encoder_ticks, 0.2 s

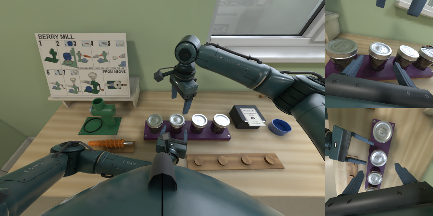R joints 79 24 -74 95 81 -102 136, 462 -69 216, 1 1 -100, 92 39 1, 84. L joints 42 15 -99 109 -34 -85 -89, 409 -55 96, 93 -23 -29, -24 -97 0, 82. Torso joints 397. Base. Head 0 47. Camera 109 0 564, 68 0 -73, 0 -100 0
2950,2321,1208,3133,2969,889,3595,84,2530,2217,919,3293,1665,1077,1037,82,397,0,0,2048,2048,2582

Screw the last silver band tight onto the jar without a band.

2989,2323,1192,3128,3008,890,3599,84,2541,2218,931,3349,1681,1036,1000,82,397,0,0,2048,2049,2581
